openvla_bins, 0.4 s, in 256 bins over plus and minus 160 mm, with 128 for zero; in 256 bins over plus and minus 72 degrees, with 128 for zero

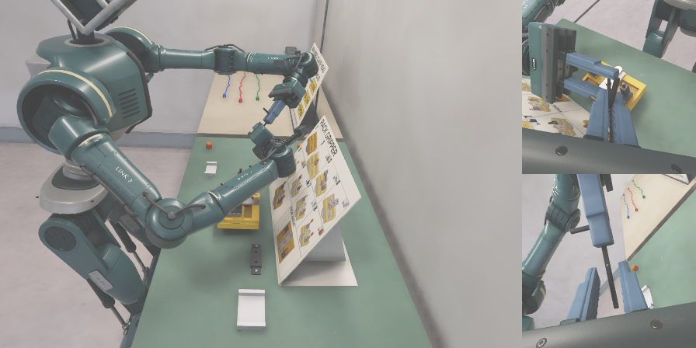R -1 -121 1079, -24 -44 87, 66 58 48, 23. L 23 -158 1095, -55 81 -23, -50 -9 86, 4. Base. Camera 705, 5 -85 -53

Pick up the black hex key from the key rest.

130 143 101 128 128 128 54 128 128 128 128 128 128 1 128 128 128
